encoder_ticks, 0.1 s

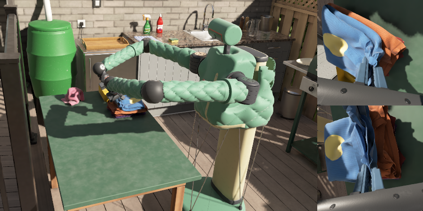R joints 88 76 -96 108 -62 91 -55, 601 -460 911, -40 38 -84, 90 0 -43, 7. L joints 97 1 -107 90 -52 55 -12, 602 -345 912, -40 -38 -84, 90 0 -43, 9. Torso joints 626. Base. Camera 1232 1521 1856, -40 -81 -44, -91 41 7
3048,2916,951,3272,1348,3086,1419,7,3150,2059,835,3067,1454,2671,1907,9,626,0,0,2048

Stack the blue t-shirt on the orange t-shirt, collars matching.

3041,2910,950,3263,1347,3082,1413,7,3141,2059,833,3059,1453,2670,1900,6,626,0,0,2048
